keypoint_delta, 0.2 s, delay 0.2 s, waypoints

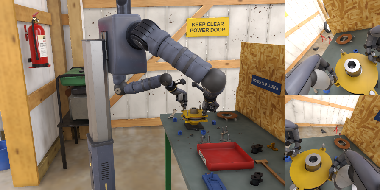R 342 455 1363, -27 92 29, 66 -4 75, 0, tips 11 39 121, 18 48 120, 7 45 63, -10 43 56, -22 42 51. L 243 441 1452, 18 98 -10, -67 5 -74, 0, tips 16 -42 123, 17 -53 124, 7 -45 64, -10 -42 57, -22 -41 52. Base. Camera 553, -1 24 97, 100 3 0

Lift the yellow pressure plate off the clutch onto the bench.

R501500499499500499505500505t504488503i498518505m500499504r500499505l501498506 L501500501491501494505499510t499518501i499483502m500501507r500503506l501501505 B500500500
